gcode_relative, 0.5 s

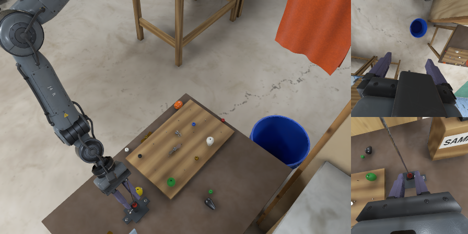R 388 -592 72, 71 1 -70, 1 -100 0, 29. L 541 374 592, 0 0 -100, 0 -100 0, 94. Base. Camera 710 -742 1040, -37 40 -84, 74 68 0

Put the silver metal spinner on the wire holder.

T1 G91 G1 X-24.9 Y70.9 Z3.1 A-0.2 B0.2 C23.9 S32.2
